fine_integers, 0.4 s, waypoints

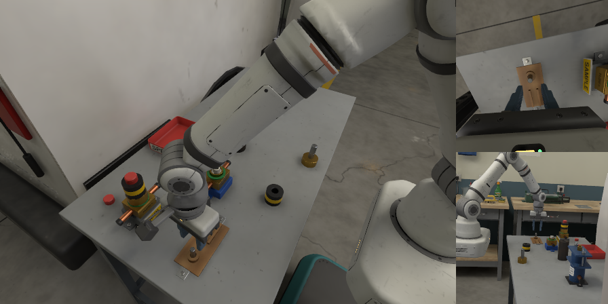R 476 332 880, 0 -1 -100, 100 -1 0, 38. Base. Camera 272 515 1387, 41 -61 -68, -81 -58 3
47599,33214,87959,22355,22023,-72,3752,0,0,0

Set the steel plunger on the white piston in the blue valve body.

47357,34022,87009,22382,22048,-43,3752,7,0,0
